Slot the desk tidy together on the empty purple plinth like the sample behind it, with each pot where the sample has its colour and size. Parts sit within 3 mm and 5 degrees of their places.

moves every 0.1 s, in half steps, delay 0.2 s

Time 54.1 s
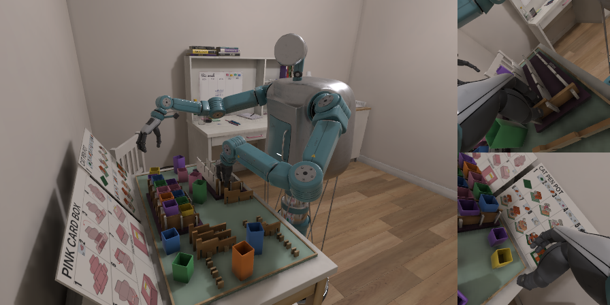C521 R410601519500600500437500422062t515508624i524585625m507585625e484564575 L498623477501600498550498413001t516463624i525447626m507446625e558583406

Lt503490497i498507498m499504499
L500502500t501497499i499502499m500501499
Lt500501500i500499500m500499500
L500500500t500501500i500498500
L500488500t500501500i500498500m500498500
L500468500t500502500i500498500m500497500
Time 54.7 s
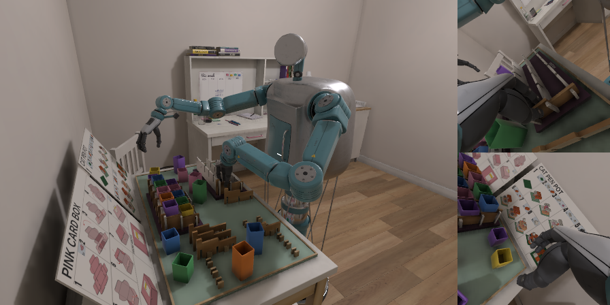C521 R410601519500600500437500422062t515508624i524585625m507585625e484564575 L498623477501600498550498413003t516464625i524446626m507445625e558583406

L501440497t500505500i500493500m500494500
L498424489t500509500i500487500m500490500
L487438448500502500500t500507500i500489500
L476462403i500494499
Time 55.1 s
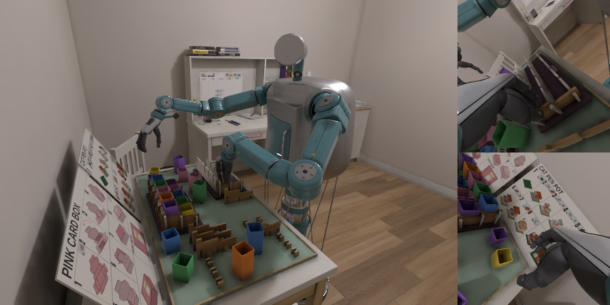C521 R410601519500600500437500422062t515508624i524585625m507585625e484564575 L498617477501600498550498413009t515467625i524443626m507441625e557580405

L470484376502502499500i500499499
L469496371502504499500
L468504370
L468508370500504500500
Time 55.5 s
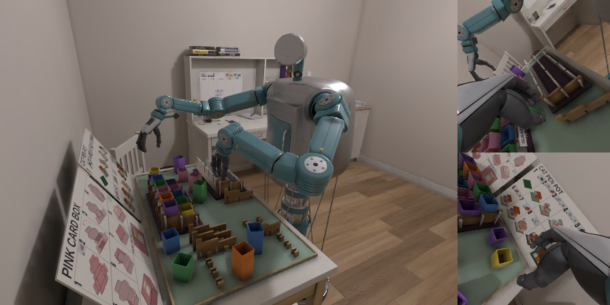C521 R410601519500600500437500422062t515508624i524585625m507585625e484564575 L494608460501600499549499413025t515473625i524433625m507433625e560573399

L469510371
L469512374499504503500
L470518380
L472522391498502501500
